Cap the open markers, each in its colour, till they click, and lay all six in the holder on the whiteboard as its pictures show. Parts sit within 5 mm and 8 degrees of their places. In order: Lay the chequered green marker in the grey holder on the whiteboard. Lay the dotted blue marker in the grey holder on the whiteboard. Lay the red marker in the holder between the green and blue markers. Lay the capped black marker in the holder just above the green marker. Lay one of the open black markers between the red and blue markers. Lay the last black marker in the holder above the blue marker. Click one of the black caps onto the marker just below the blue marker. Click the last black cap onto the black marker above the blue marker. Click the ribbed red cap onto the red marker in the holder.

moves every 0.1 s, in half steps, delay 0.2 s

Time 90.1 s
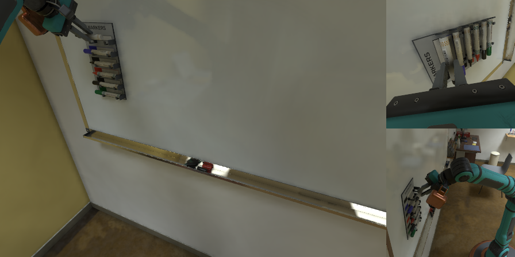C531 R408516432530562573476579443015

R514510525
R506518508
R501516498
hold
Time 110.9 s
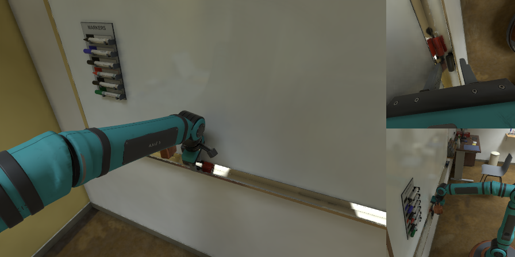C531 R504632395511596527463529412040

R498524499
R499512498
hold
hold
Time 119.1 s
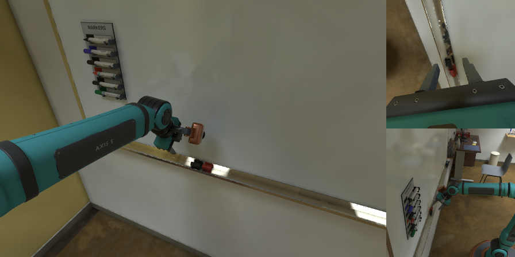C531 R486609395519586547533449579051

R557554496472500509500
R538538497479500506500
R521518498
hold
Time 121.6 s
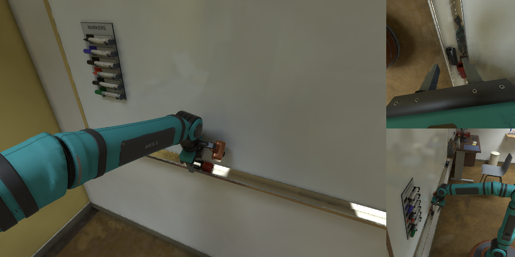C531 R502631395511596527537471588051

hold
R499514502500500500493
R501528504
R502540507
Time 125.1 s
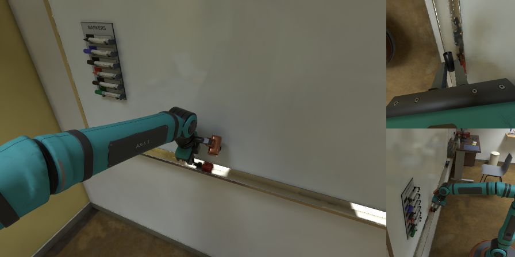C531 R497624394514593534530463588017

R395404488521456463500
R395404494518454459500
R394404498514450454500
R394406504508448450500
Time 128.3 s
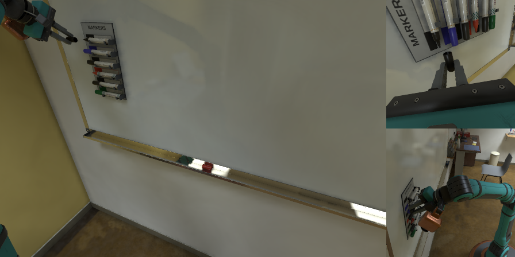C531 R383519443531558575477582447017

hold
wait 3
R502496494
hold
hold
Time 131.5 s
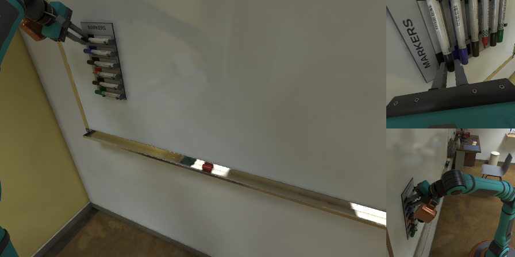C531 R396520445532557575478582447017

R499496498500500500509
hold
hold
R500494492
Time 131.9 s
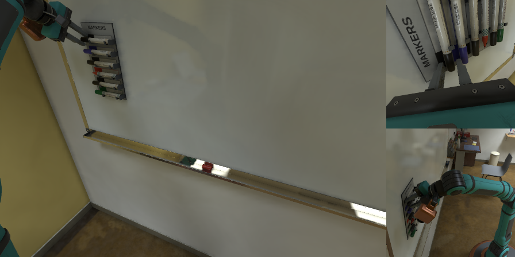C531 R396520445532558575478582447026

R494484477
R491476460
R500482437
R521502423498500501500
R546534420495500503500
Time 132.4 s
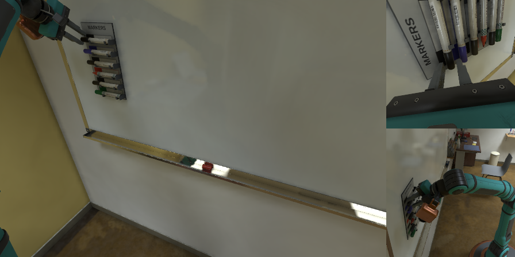C531 R395518442532558575478582447026

R566560424493500502500
R580578432493500502500
R583582437493500502500
R588580440493500504500
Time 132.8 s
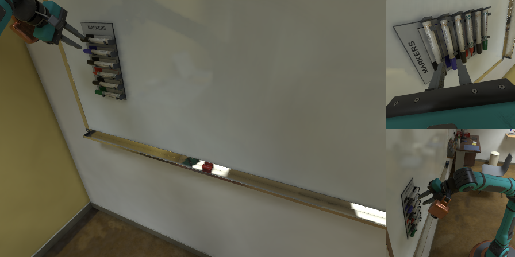C531 R401522430531559574477581445026

R590580443495500503525
R593580446495500503500
R595578447
R594578450496500501500
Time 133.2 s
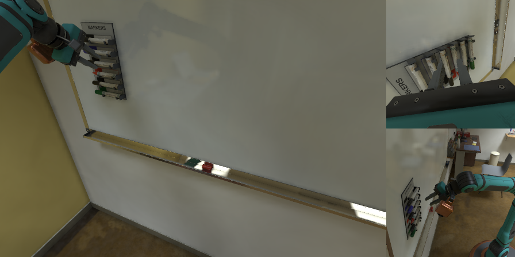C531 R416537419530562572476578442038

R596578451
R597578453496502501500
R597576453
R598576456498500501500
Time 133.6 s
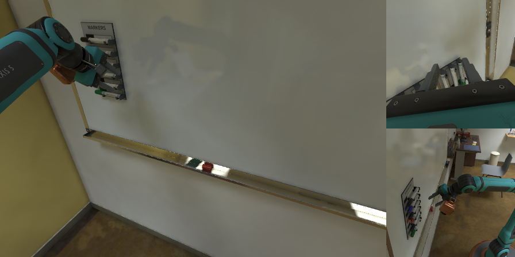C531 R433552411529564571476577441051

R598578458498500501500
R597578460495500503500
R597580462493502502500
R598580464491502504500
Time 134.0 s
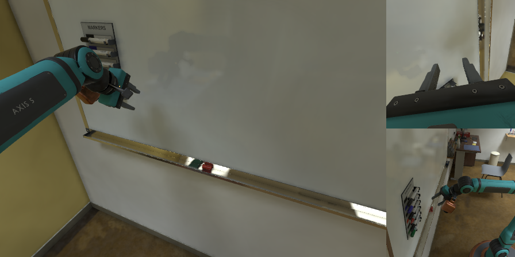C531 R451566403529565570475576440051

R598582464489502503500
R599584469486500504500
R598586471482500505500
R597586474479500508500
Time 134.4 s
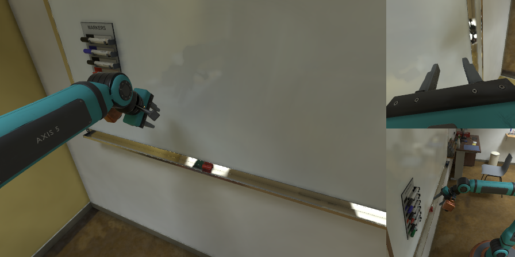C531 R468580397527569567473572436051

R597586476477502508500
R598588479474502509500
R595590480472502511500
R596590485467500511500
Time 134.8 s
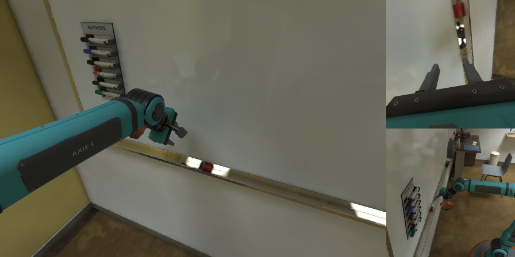C531 R485596392524577559470563428051

R591588489465500513500
R581580493467500513500
R568570495469502512500
R551552496476502510500
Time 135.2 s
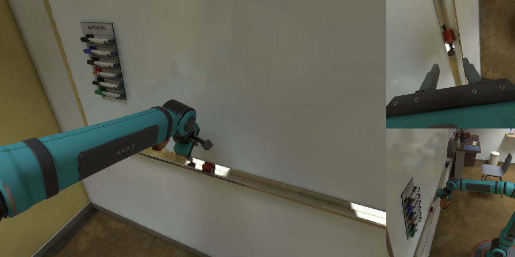C531 R502612389518588543466547418051

R537534496482500505500
R520518497
R507506498496500501500
hold
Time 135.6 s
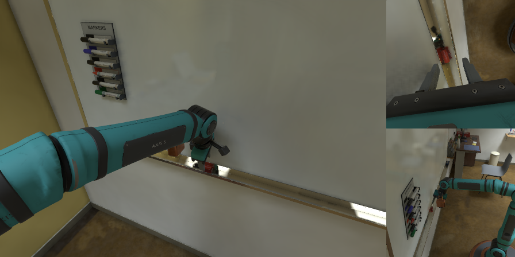C531 R513623388511595529463531412051

hold
hold
hold
hold
R498496501
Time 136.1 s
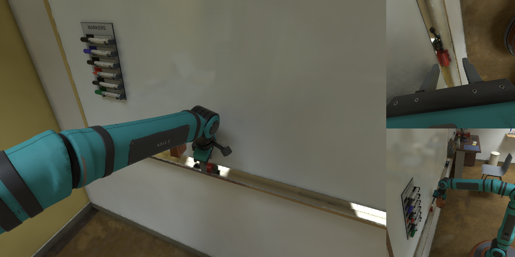C531 R514624388511596527463529412051

hold
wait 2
R497518503
R497538510
R496552513
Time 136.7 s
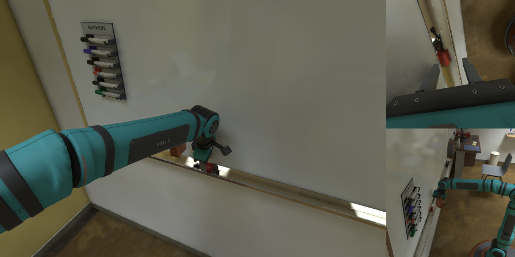C531 R514624389511596527463529412051

R496552513
R495544509
R497534503
R495522490
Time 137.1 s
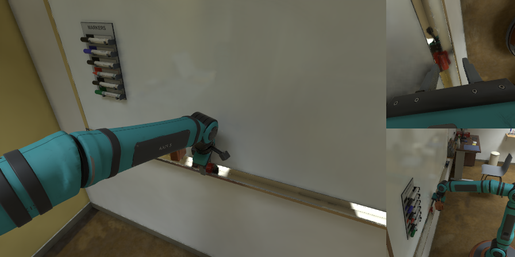C531 R513632391511596527463529412051

R490510476
R487506467
R488504469
R496488484
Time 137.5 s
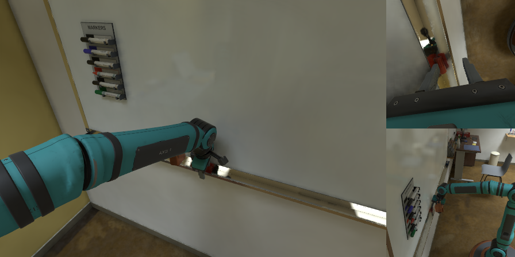C531 R513636390511595528463530412052

R505470504
R514462517
R515466519
R511478514
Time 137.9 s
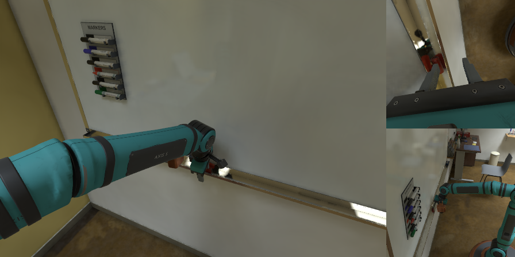C531 R511636387511595528463530412051

R505488506
hold
hold
hold
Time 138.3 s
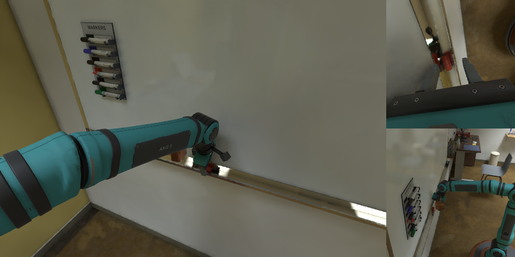C531 R514631390511596527463529412051

R500514500
R501530504
R502540507
R502538507
R501528502
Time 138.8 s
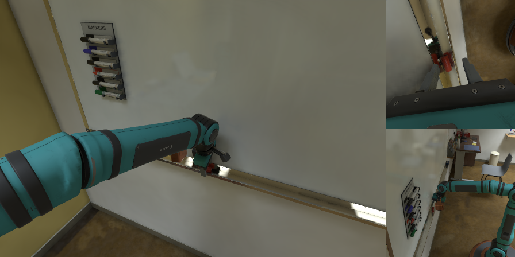C531 R514633390511596527463529412051

R500518500
R499508498
hold
hold
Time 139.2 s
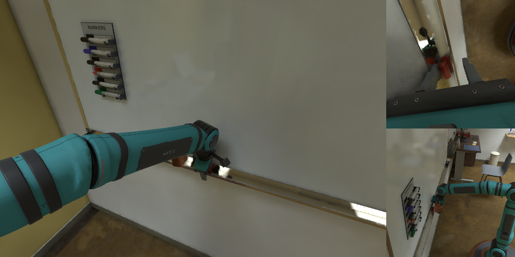C531 R515639391511596527463529412051

R499498498500500500469
hold
hold
hold
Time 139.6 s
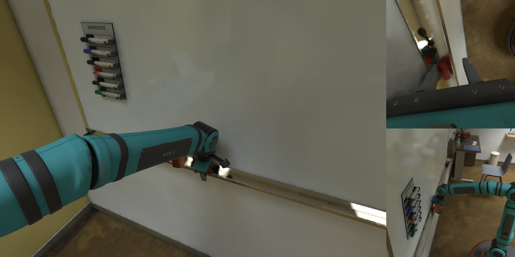C531 R515639391511596527463529412044

hold
hold
R498498493498500499477
R498494493
R496480493
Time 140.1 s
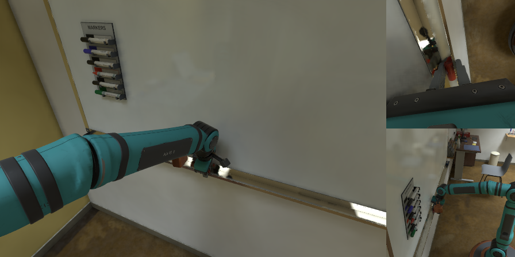C531 R515639392511595528463530412023

R496464491
R495442488500500500500
R489420486502502499500
R464414481513510498500
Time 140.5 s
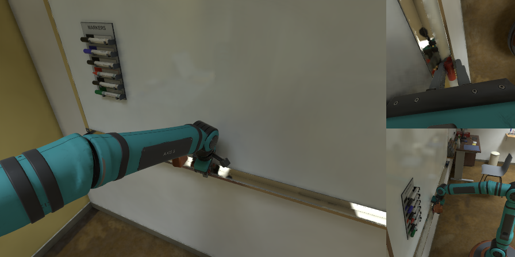C531 R515639392511596527463529412023

R434426483526518497500
R407432483538528499500
R394428484544534500500
R389426486544538505500
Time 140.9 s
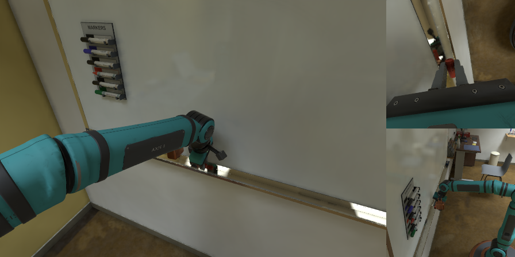C531 R509626389514594532459535416018

R388426490545542511500
R387426496542544519500
R385428502543548525500
R386430506541550531500
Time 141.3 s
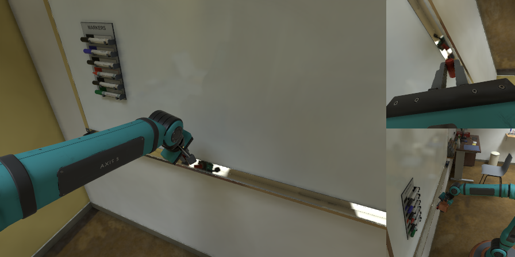C531 R490613387522583551442554439018

R388432511539552537500
R393436517536552542500
R398440522533550545500
R405446526530550548500
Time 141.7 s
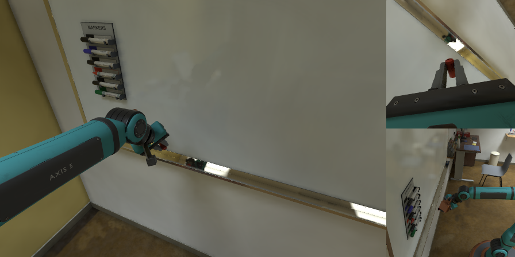C531 R471601388527572563419553474018

R411448528527550550500
R414452529525552551500
R416454530523552550500
R416456532523552550500
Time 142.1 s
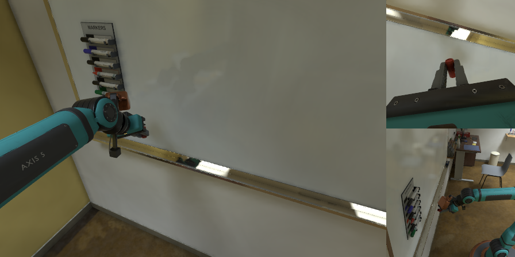C531 R454592393528568568405529511018

R418456532524550553500
R418456532524550553500
R418454532524550553500
R415454533524550553500
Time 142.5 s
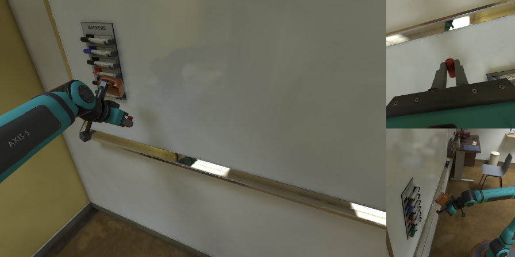C531 R439584399529567568410496543018

R414452537525550551500
R412450543527548552500
R410448551529548550500
R408446556533546549500
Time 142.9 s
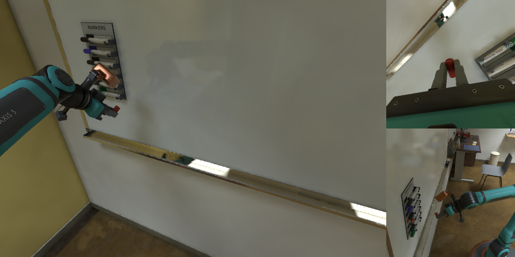C531 R425576405529566569433462564018

R406444564536546548500
R406444572538542547500
R406442579541538545500
R411442584543532540500
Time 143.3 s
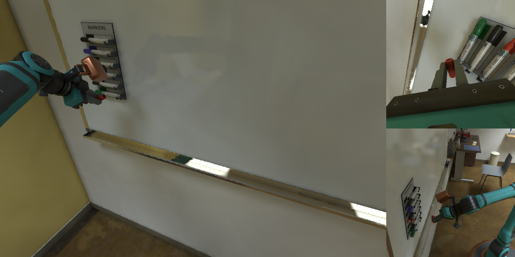C531 R409567415531561573468434568018

R416444586542528535500
R426450582538522528500
R437456573536516521500
R455466555527510514500
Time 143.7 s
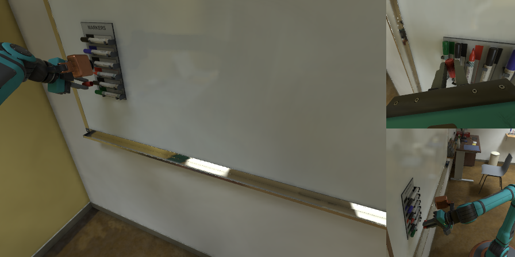C531 R393557431534550580501415553018

R470474537521506508500
R486484519
R494492507506500502500
R498496499
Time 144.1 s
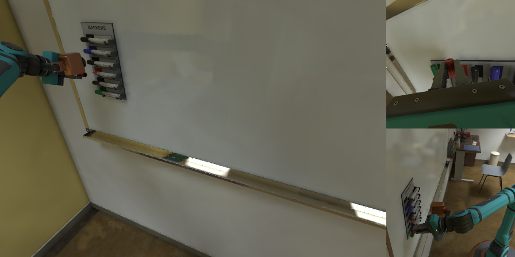C531 R384551442536539585514408537018

hold
hold
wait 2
R502498494
hold
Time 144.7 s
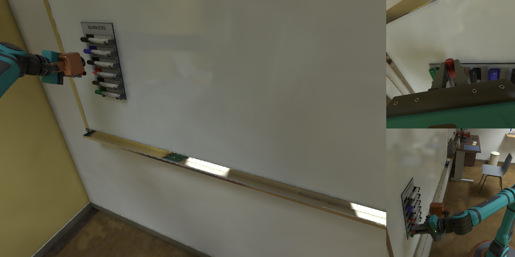C531 R383550443536537586514407535018

hold
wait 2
R515500519
R533502537
R545504530
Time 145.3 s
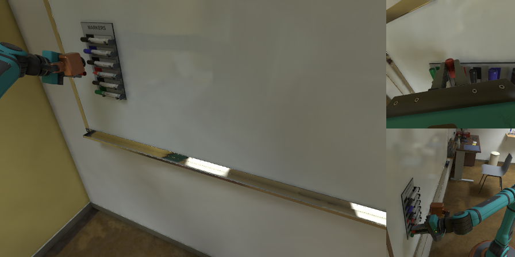C531 R383551443536537586514407535018

R551500505
R547494482
R542494477
R532498482
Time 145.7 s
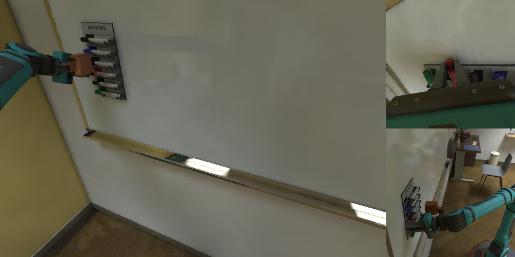C531 R390552448535538586514407535018

R527500487
R524496488
R522496490
R517498491
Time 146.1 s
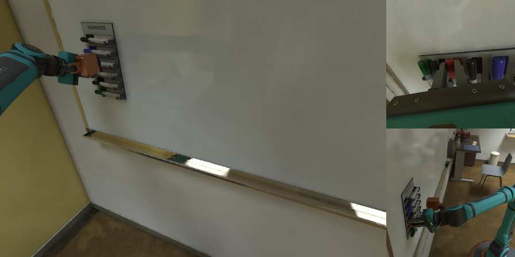C531 R396551445535537586514407535018

R515498492
hold
hold
R503498497
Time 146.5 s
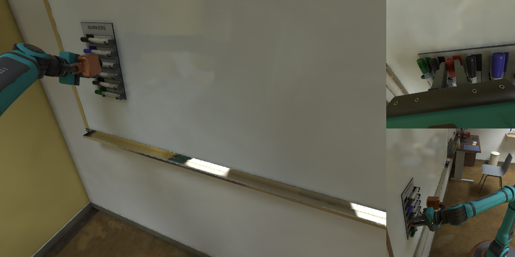C531 R397551445534537586514407534018

R496498499
R494498500
hold
R496498499
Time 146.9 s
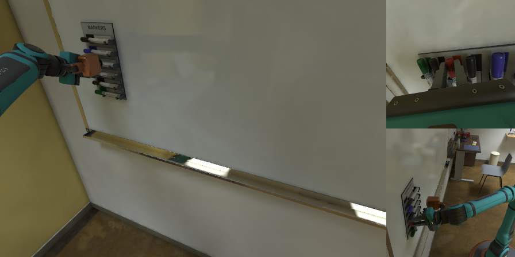C531 R397551445534537586514407534018

hold
hold
hold
hold
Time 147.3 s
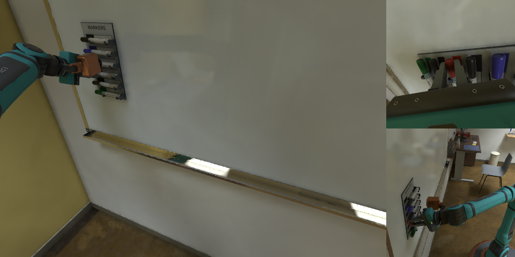C531 R397551445536537586514407535018

hold
R499498496500500500510
R501498496500500500508
hold
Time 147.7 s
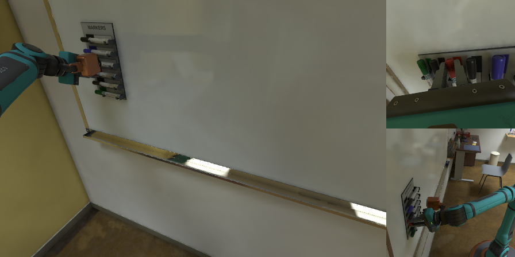C531 R396551445536537586514407535018

R501496496
R496494491
R491486474
R485476452
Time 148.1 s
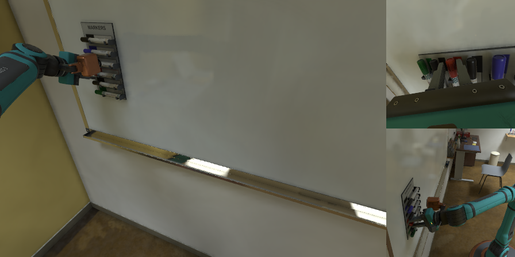C531 R396552445536537586514407535026

R484460427498500501500
R489448409495500503540
R500436400493500504540
R510434401490500505540
